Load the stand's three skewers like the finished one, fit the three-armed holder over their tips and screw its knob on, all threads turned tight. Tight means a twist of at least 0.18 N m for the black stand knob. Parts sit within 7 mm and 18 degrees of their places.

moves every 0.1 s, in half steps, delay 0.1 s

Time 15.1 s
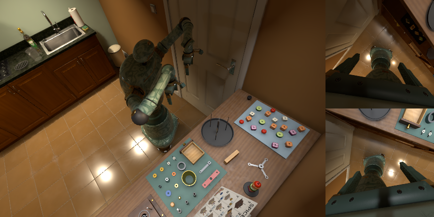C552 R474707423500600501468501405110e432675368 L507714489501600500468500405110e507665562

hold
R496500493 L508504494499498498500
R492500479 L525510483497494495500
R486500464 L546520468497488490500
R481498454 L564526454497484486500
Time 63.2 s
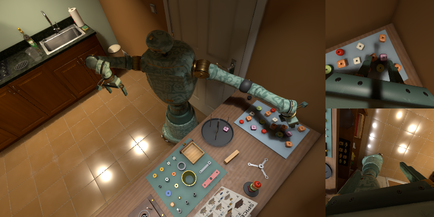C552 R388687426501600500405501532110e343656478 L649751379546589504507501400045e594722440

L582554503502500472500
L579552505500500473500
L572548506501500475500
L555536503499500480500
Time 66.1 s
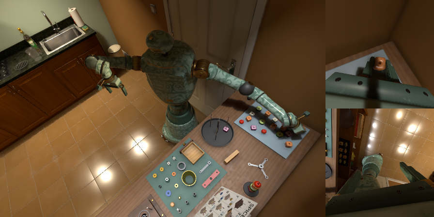C552 R388687426501600500405501532110e343656478 L675774381570571507507502400031e593720432

L490420498500508500500
L479404495500516500500
L465398489501526502500
L452406484501534502500
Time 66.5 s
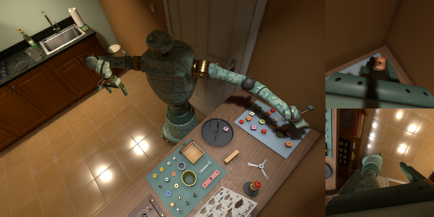C552 R388687426501600500405501532110e343656478 L672757380570572501499501400031e597717440

L441412485501540502500
L434420489501540502500
L429428489501540502500e499512534
L424438487501540502500
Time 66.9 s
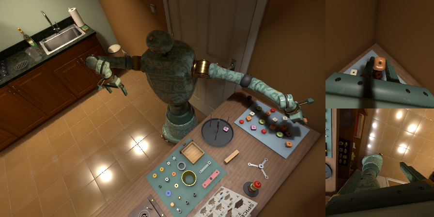C552 R388687426501600500405501532110e343656478 L660739376566573482472501404031e597720449

L420446489501540502500
L419454490501540502500
L415460492501540502500
L413466492501540502500
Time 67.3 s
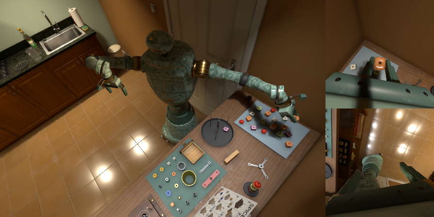C552 R388687426501600500405501532110e343656478 L643729374557574464446501416031e596722454

L414472494501540502500
L415478496501540502500
L414482499501540502500
L415486500500540500500
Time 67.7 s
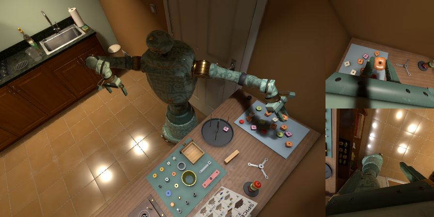C552 R388687426501600500405501532110e343656478 L626723373545574450425501434031e595724457

L415490500500540500500
L416492502501540502500
L420494505501540502500
L421498508501542502500
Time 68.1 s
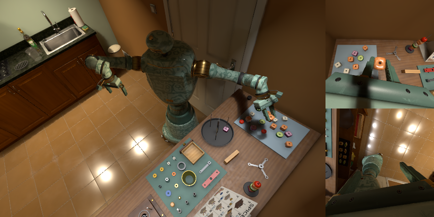C552 R388687426501600500405501532110e343656478 L608720373529574439409501458031e595726461

L424500509498542501500
L427500510498540501500
L429502511501540502500
L433504514501540502500
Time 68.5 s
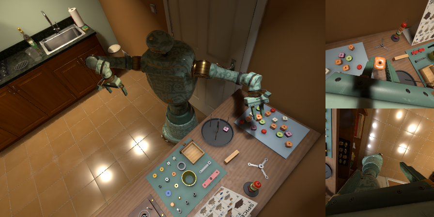C552 R388687426501600500405501532110e343656478 L593720375510574433401501486031e593728463

L434506516498540501500
L437506516498540501500
L440506519499540503500
L446506521499540503500e488514504
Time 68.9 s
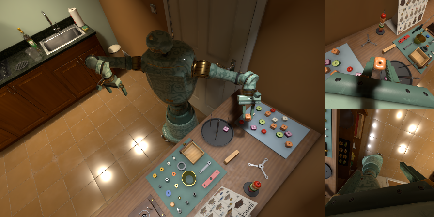C552 R388687426501600500405501532110e343656478 L579721378491573433401500514031e591731466

L448506522498540501500e488516504
L449508524500540500500e491512505
L453510526500540500500
L457508526498540501500
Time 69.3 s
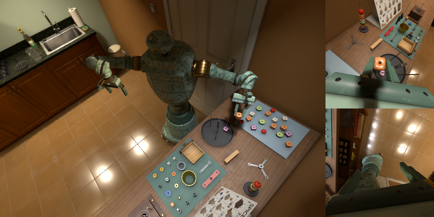C552 R388687426501600500405501532110e343656478 L570723382474573437408500539031e589734467

L462508526499538503500
L466508526501536502500
L474506520500528500500
L482504514500518500500
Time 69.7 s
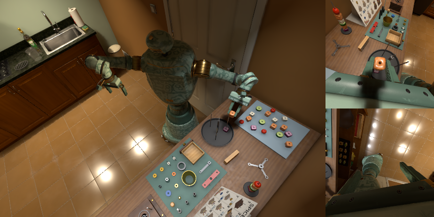C552 R388687426501600500405501532110e343656478 L560725388455572447424500565031e588735469

L491502509501510502500
hold
hold
hold
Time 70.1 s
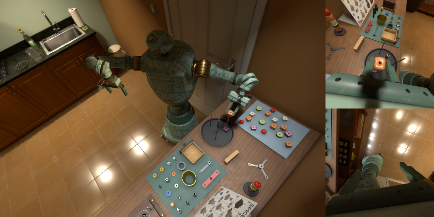C552 R388687426501600500405501532110e343656478 L559725389451572450428499569031e588734469

hold
L496508500
L493520499
L495526498e480526501
L499526498
L500536500
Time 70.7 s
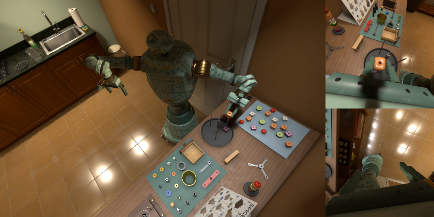C552 R388687426501600500405501532110e343656478 L558729389451572450428499569031e586737470

L501550502
L501572502e445552515
L503590501e427562515
L502600499e417562513
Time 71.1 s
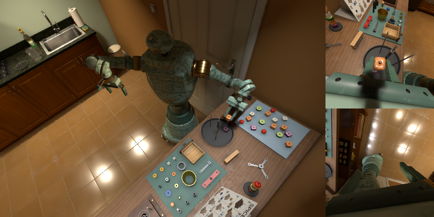C552 R388687426501600500405501532110e343656478 L558740389451572450428499569031e578745472

L501600502500500500500e416556511
L501592502e420546507
L503580501e433536500
L503558501
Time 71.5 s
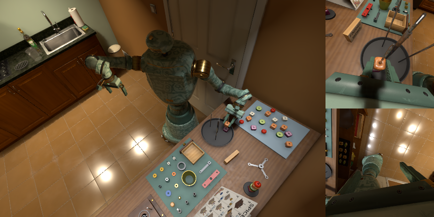C552 R388687426501600500405501532110e343656478 L558761389450572451428498570030e561757474

L503538501500498500514
L503518501
hold
hold
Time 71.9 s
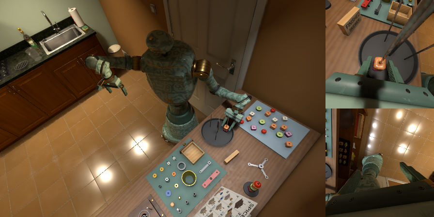C552 R388687426501600500405501532110e343656478 L558770389450571451428498569045e553761474

hold
hold
L510484511
L520466521
L529448530502494499500e541474528
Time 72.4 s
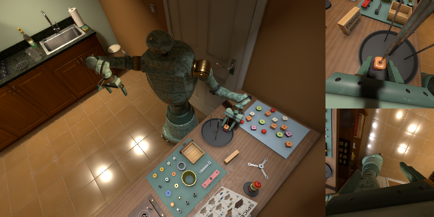C552 R388687426501600500405501532110e343656478 L558770390451571451428498569044e554760475

L537440533502486499500
L539440523502476499500
L538446512502466499506
L539452498502462499500
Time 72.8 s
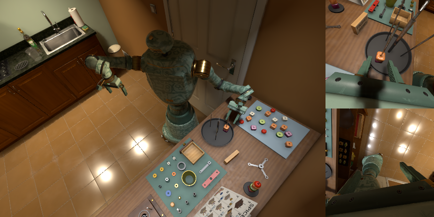C552 R388687426501600500405501532110e343656478 L566757396457573447421498562044e563754481

L544456489501462497500e521488494
L546458481502464499500e528488484
L550460475502464499500e534484478
L554464470502462499500e537482475
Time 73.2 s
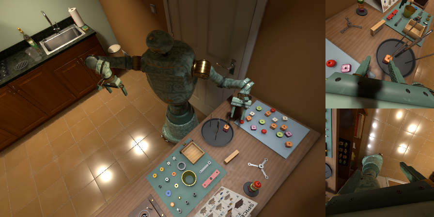C552 R388687426501600500405501532110e343656478 L575748394474574438408499538050e568751481

L557468467502462499500e537482470
L557472462502464499500e534482465
L561478460502462499500e532482461
L562484459502462499500e528484461
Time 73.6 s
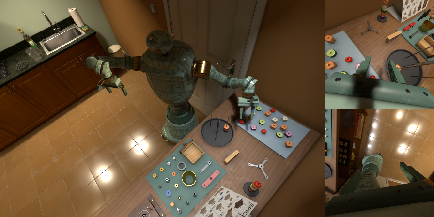C552 R388687426501600500405501532110e343656478 L585741388489575435401499515050e576747475

L562490459502462499500e522488460
L563496461502462499500e518492460
L565502465499462498500e511496461
L566510467499462498500e504500464
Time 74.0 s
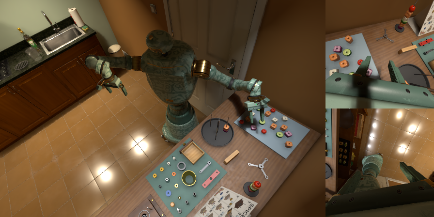C552 R388687426501600500405501532110e343656478 L600739379509577436401499485050e581743466

L567516468499462498500e500502464
L568526475499462498500e494506467
L568534479497462499500
L568542484497462499500
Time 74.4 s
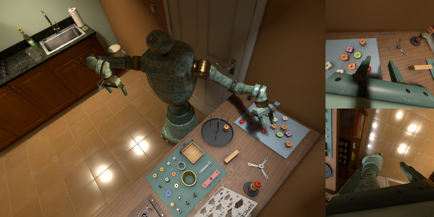C552 R388687426501600500405501532110e343656478 L613742372527576441409500459050e582744459

L568548488497462499500
L567556495498462496500
L566566502497462495500
L563572509496464496500
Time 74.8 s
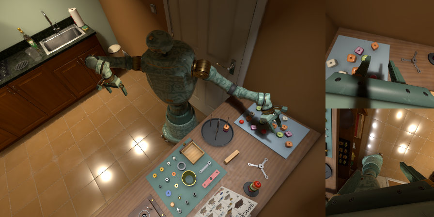C552 R388687426501600500405501532110e343656478 L626750370540575448421500438050e579746455

L556572514496466497500
L542558512498474496500
L528542511498482496500
L513524507
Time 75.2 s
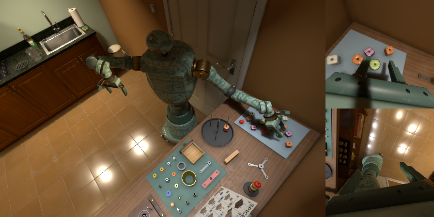C552 R388687426501600500405501532110e343656478 L639765372555573460441501420050e576749453

L504510504
L501502502
hold
hold
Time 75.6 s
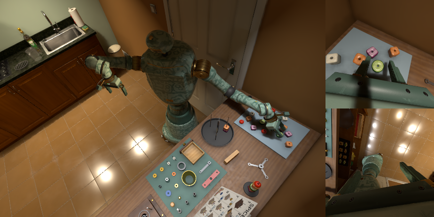C552 R388687426501600500405501532110e343656478 L641768372557572461444501417050e575750453

L501510502
L501522502
L501528502
L500528500
L498526501
